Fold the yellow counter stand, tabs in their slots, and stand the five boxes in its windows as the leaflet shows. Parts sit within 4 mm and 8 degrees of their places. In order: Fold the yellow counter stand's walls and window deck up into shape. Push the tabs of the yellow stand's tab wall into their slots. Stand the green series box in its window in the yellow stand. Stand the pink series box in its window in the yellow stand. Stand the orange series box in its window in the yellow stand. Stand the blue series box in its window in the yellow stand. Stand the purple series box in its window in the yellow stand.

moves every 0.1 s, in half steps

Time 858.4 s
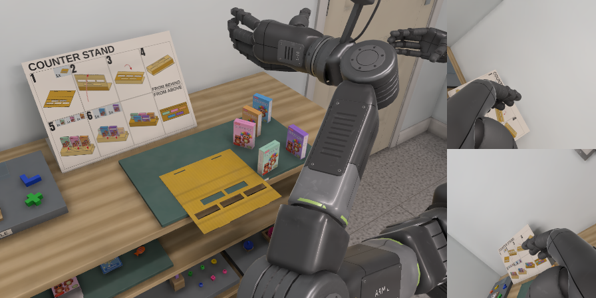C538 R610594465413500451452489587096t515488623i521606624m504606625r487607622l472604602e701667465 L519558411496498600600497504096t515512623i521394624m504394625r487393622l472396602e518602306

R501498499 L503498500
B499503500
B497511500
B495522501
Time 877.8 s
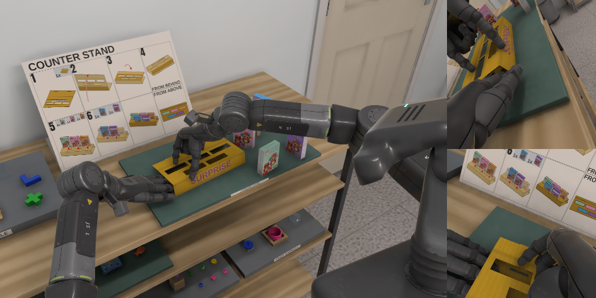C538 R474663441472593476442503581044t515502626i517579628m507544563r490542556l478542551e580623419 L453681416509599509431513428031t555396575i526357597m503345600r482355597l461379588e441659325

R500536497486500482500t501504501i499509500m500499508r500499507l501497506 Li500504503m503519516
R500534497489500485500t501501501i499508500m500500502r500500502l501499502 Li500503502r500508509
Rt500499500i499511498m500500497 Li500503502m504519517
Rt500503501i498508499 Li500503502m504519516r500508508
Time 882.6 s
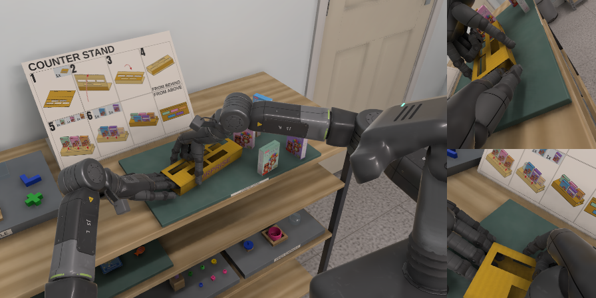C538 R475667441478594473430504571060t516495625i515597626m506544570r490541562l479540556e581626420 L453680416507599509430512429030t555396575i526357597m506347602r482356598l460379588e440659325

Rt496507501i501488502m500500499r500500499 Lm499518516r501499499
Rt497509501i501487502l500500499 Lm498518516
Rt497510501i501486502m500500499r500500498
Rt497511501i501484502m500500499
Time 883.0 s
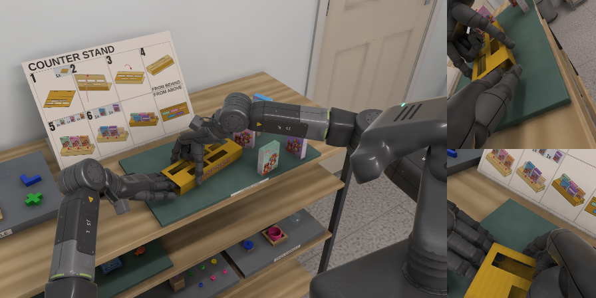C538 R475667441478594473430504572058t516497625i514596626m506544569r490541561l479540555e581626420 L453680416507599509430512429030t555396575i526357597m505347602r482355597l460379588e440659325

Rt498512502i502483502m500500499
Rt497513501i502482501m500500499l500500499
Rt497515501i502482501m500500499r499501499
Rt498516501i502483501m500500498 Lm498517516
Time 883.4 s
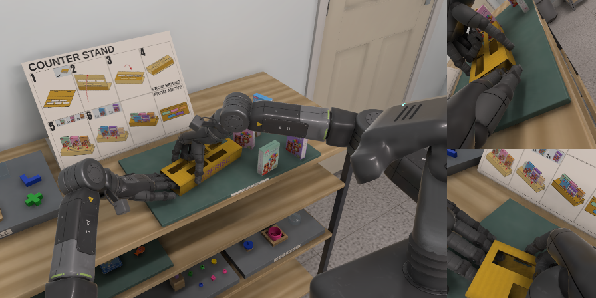C538 R475667440478594473430504572051t516501626i515590627m506544568r490541560l478540554e581626420 L453680416507599509430511429030t555396575i526357597m505347602r482355597l460379588e440659325

Rt498517500i502483500r500501499
Rt498517500i502483500r500501499l501501499 Lr500500501
Rt498518500i502481499m500500499r500501498 Lm498517515
Rt498520500i502481499l500501499 Lm498516515
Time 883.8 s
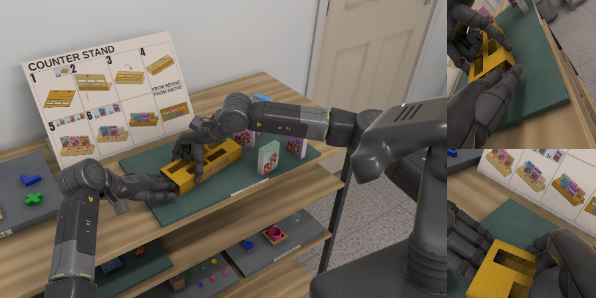C538 R475667441478594473430504572048t516502625i515587626m506544566r490542558l479541553e581626420 L453680416507599509430512430030t555396575i526357597m504347602r484355597l460379588e440659325

Rt498522499i502479498m500501498l500500499
Rt498524499i502479498r500500499 Lm499516515r498502502l500501500
Rt498525498i502478498r500500499l500500499 Lm499516514r497502502
Rt498526498i502477498m500500499
